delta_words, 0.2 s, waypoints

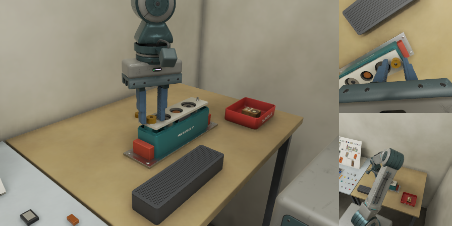R -31 247 534, -1 100 0, -90 0 -44, 31. Camera 1138, 1 41 91, 100 -2 0

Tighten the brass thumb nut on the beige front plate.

R down 1 ccw 30
